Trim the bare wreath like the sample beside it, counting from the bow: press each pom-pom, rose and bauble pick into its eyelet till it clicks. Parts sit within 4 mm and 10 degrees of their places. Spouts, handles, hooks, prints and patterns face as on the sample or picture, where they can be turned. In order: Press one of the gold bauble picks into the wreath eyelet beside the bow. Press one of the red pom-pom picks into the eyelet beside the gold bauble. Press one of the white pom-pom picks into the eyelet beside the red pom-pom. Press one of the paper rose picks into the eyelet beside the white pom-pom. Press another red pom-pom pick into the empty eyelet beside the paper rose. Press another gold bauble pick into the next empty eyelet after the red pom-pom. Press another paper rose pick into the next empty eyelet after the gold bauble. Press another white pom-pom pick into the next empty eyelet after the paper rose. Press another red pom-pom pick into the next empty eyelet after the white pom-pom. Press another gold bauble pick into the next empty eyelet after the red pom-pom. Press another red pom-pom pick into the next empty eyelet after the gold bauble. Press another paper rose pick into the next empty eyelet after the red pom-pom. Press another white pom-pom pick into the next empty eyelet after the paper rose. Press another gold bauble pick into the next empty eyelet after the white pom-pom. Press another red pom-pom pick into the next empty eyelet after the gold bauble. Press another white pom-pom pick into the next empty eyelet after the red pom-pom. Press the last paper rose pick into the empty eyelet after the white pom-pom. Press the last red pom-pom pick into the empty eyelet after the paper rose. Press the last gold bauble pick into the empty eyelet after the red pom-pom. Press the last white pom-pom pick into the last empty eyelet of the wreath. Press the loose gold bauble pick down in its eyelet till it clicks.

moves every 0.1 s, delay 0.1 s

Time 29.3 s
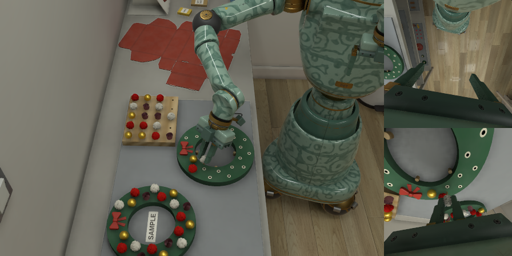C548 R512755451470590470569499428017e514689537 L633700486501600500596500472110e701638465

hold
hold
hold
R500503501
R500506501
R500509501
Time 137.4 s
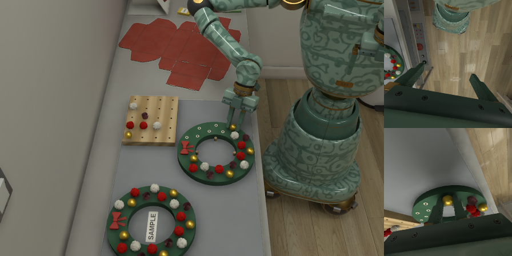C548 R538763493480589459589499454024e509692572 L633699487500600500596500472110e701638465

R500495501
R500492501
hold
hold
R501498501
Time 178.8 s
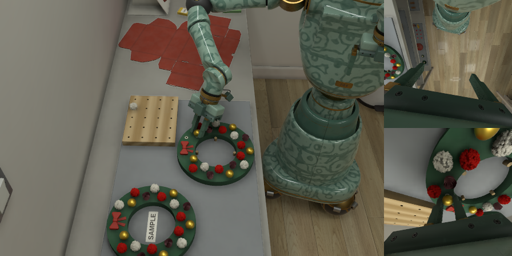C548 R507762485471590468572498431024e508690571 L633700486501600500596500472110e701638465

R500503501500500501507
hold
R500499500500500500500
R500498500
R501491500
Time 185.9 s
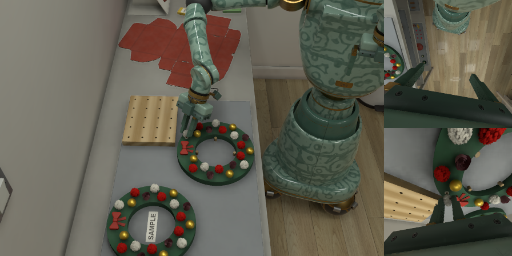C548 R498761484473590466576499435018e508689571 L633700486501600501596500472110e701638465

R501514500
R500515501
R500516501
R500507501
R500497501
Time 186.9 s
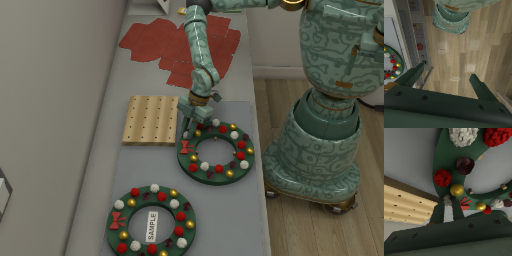C548 R498762484472590467576500435018e508689571 L633699486501600500596500472110e701638465

hold
R500500501
R500502501499500499511
R500502501
R501501501500500500500
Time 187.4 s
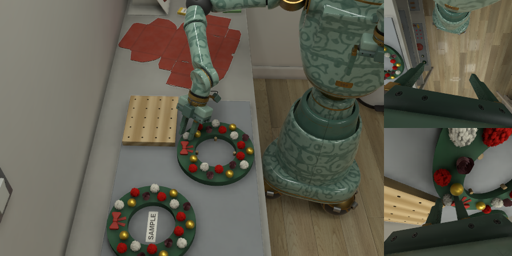C548 R497763484473590466576498435029e508689571 L633699486501600500596500472110e701638465

hold
R501499500
R500491500
R500482500
R499474501
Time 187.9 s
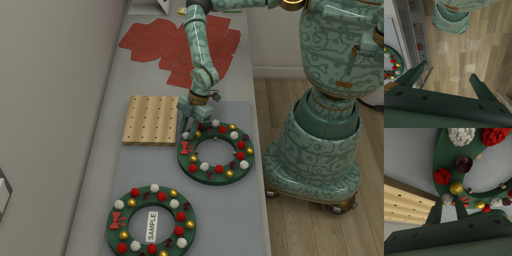C548 R498759484473590466576499435029e508688571 L633700486501600501596500472110e701638465

R499468501
R497466503
R495467503
R494474504
R495481503
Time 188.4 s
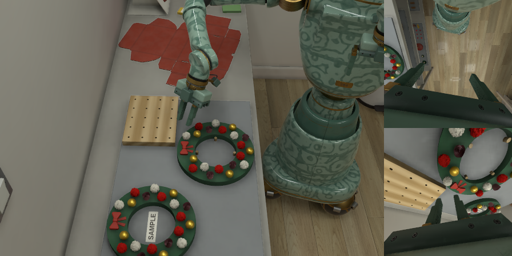C548 R496743485473590466576499435029e508683575 L633700486501600501596500472110e701638465

R497490502
hold
hold
hold
R506504500500501500504
R511510500500502500500
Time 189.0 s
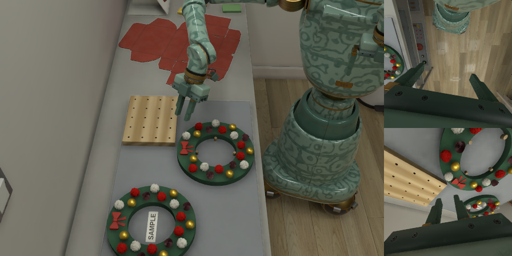C548 R495741486473590466576499435032e508682576 L633700486501600501596500472110e701638465

R516516500500503500500
R519519501500504500500
R520522501500504500500
R518522500500504500500
R513519500500503500500
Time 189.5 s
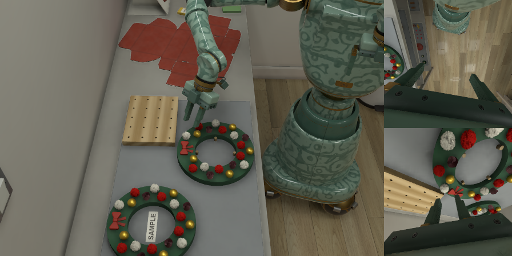C548 R504750486471590468572499430033e508686572 L633700486501600500596500472110e701638465

R508515500500503500500
R504508501
hold
hold
hold
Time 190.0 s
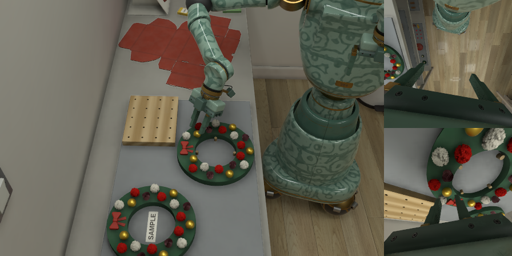C548 R507756486470590469569499428033e508688571 L633700486501600500596500472110e701638465

R500507500
R500515500
R500517500
R500513501
R500507501
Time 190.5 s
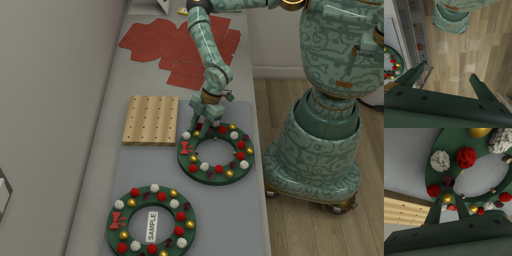C548 R507762485470590469569499428033e509691570 L633700486501600501596500472110e701638465

hold
hold
R500499500500500500494
hold
hold
R501499501500500500494
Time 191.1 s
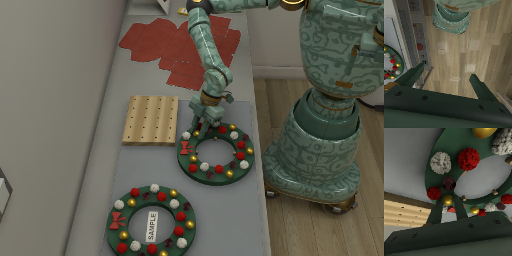C548 R506763485470590469569499428027e509691570 L633700486501600500596500472110e701638465

hold
R500500500500500500494
hold
R500499501500500500494
hold
R500497500
R501495500
R501495500
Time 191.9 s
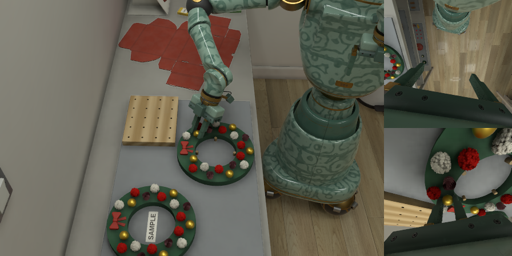C548 R506762485470590469569499428024e509691570 L633700486501600501596500472110e701638465

hold
hold
hold
R500492501
R500486501
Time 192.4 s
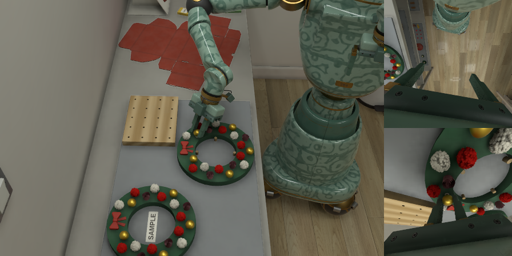C548 R507760485470590469569499428024e509690570 L633700486501600501596500472110e701638465

R500489500
hold
R500503500
R500508501
R500511501
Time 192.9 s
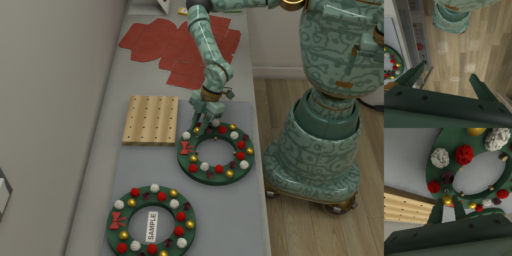C548 R507759485470590470569499428024e509690570 L633700486501600501596500472110e701638465

R501513500
R501516500
R500518501
R500518501
R500520501
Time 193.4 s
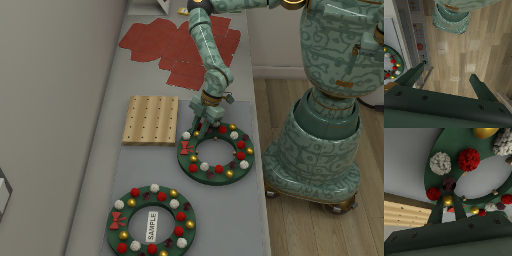C548 R507763485468589468569499428024e509692570 L634699487500600500596500472110e701638465

R501508501
R501495501
R501492501
hold
hold
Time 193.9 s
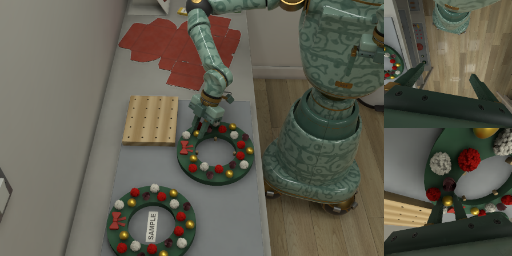C548 R507762485469590470569499428024e509691570 L633699486501600501596500472110e701638465

hold
hold
hold
R500502501
R500504500500500500510
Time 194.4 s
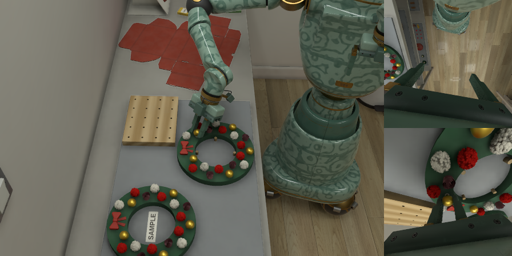C548 R507762485470590469569499428024e509691570 L633699486501600500596500472110e701638465

R500504500500500500507
hold
hold
R501498501
R500491500
R500485500
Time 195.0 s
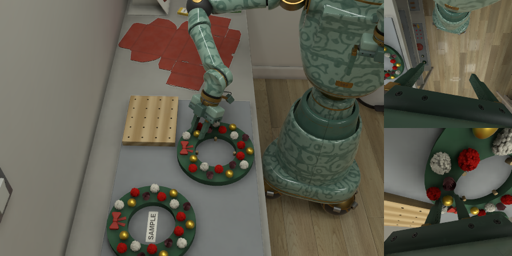C548 R507762486470590469569499428031e509691570 L633700486501600501596500472110e701638465

R499484498
R497487497
R497492498
hold
hold
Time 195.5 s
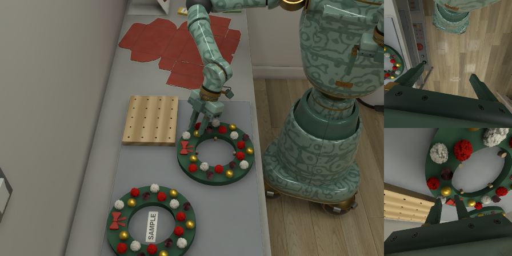C548 R506756485470590469569499428031e508689570 L633700486501600501596500472110e701638465

hold
R501500500500500500494
hold
R500499501500500500494
R500499501
R500499500500500500494
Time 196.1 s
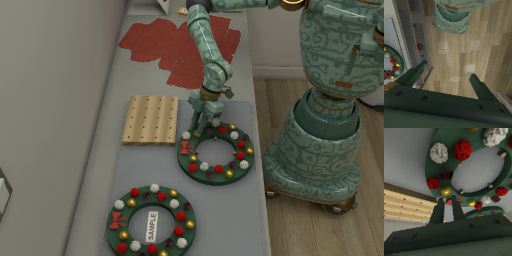C548 R506756485470590469569499428019e508689571 L633700486501600501596500472110e701638465

hold
R500500500500500500496
hold
R501499501500500500497
hold
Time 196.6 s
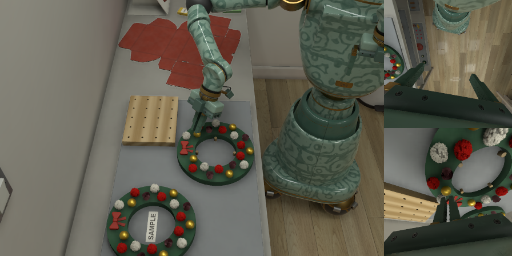C548 R506756485470590470569499428000e508689570 L633700486501600501596500472110e701638465

R500499500
hold
R500502500e499497499
R500505501
R500510501
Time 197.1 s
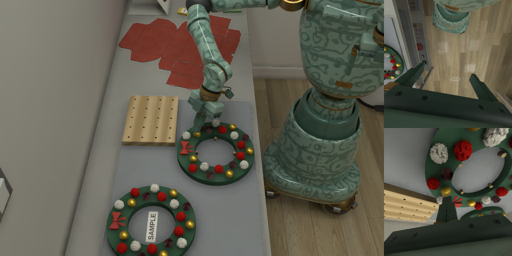C548 R506757484470590469569499428000e508689570 L633700486501600501596500472110e701638465

R500516501
R501518501
R501523501
R501516501
R501501501
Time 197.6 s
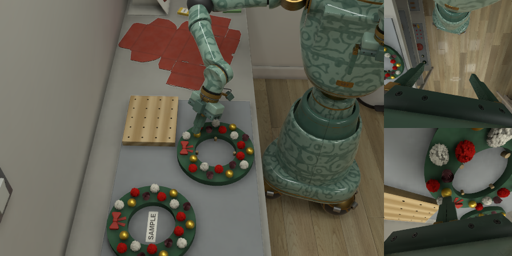C548 R506758485468589468569499428000e508689570 L634699487500600500596500472110e701638465

R501494501502500498533
R501493500
hold
hold
R500503501
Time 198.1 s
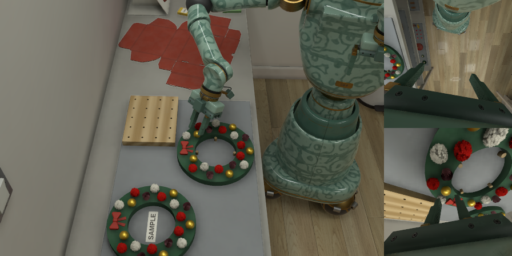C548 R506757484470590469569499428033e508689570 L633699486501600500596500472110e701638465

R502510503
R504514504
R502514502
R501510501
hold
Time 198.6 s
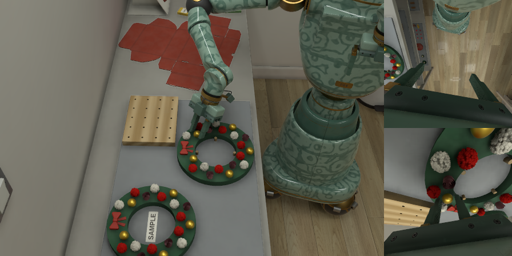C548 R507763485470590470569499428033e509691570 L633700486501600500596500472110e701638465

hold
hold
R500500500500500500494
hold
R500500500500500500494
hold
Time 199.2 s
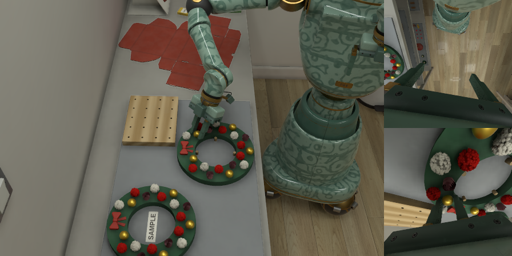C548 R507763485470590470569499428024e509691570 L633700486501600500596500472110e701638465

R500499500500500500494
hold
R500498500500500500494
R500495500
R500494500
hold
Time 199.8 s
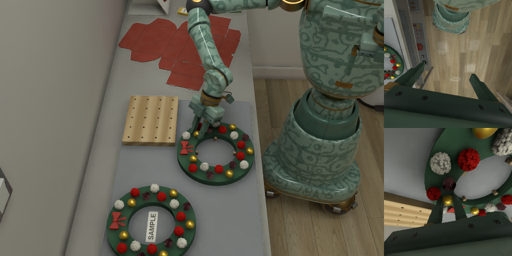C548 R506762485469590470569500428024e509691569 L633700486501600501596499472110e701638465

hold
hold
R501500501
R501502501498500499510
R501502501499500499507
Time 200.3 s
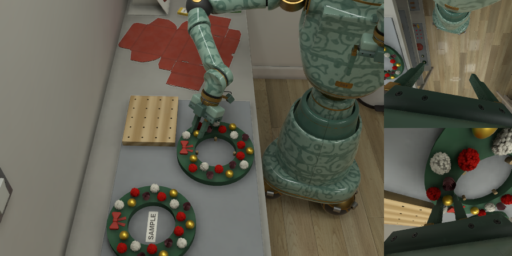C548 R506762485469590470569499428034e509691570 L633699486501600500596500472110e701638465

R501500501
R500492500
R500483500
R500474501
R499469502
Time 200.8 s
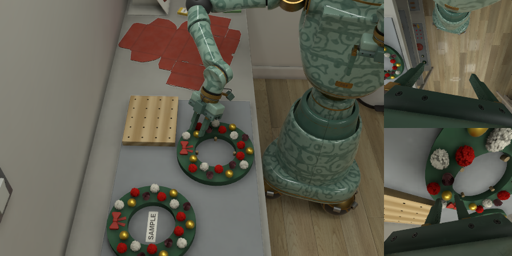C548 R507756486470590469569499428031e508688571 L633700486501600501596500472110e701638465

R497466503
R496467505
R496473505
R497482505
R498490503
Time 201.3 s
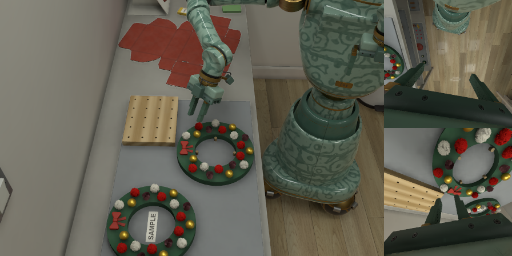C548 R505742488470590469569499428031e508683575 L633700486501600501596500472110e701638465

hold
hold
hold
hold
R500499500
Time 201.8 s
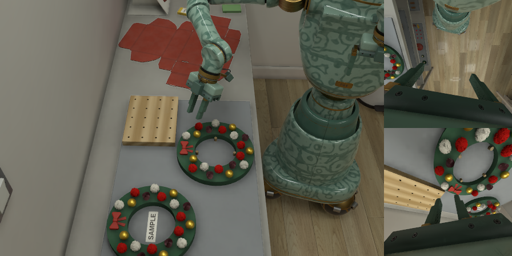C548 R505741488470590470569499428031e508683575 L633700486501600501596500472110e701638465

hold
hold
hold
hold
hold
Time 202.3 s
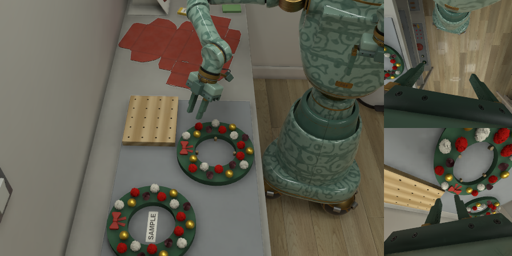C548 R504741488470590470569499428031e508683575 L633700486501600500596500472110e701638465

done
